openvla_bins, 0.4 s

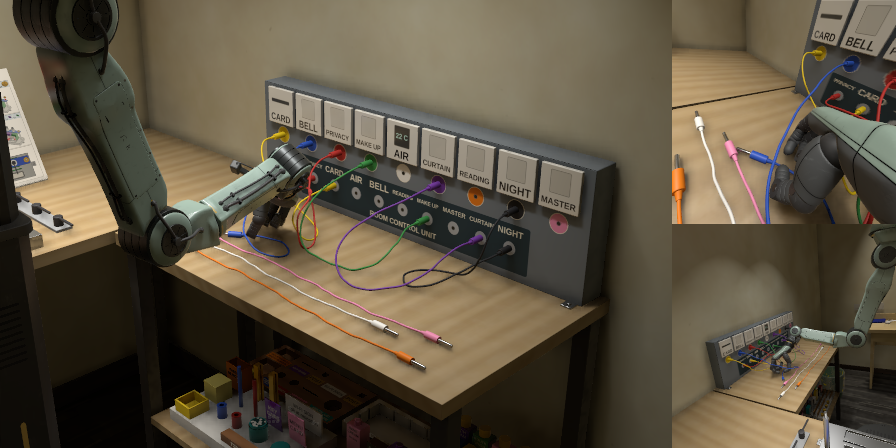R -178 18 2005, -40 81 43, 18 -39 90, 9, tips 22 36 129, 23 77 130, 7 52 89, -14 49 80. Camera 1620, 0 -92 -39

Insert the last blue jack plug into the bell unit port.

116 136 134 128 128 128 16 128 129 128 129 127 128 129 128 128 129 128 128
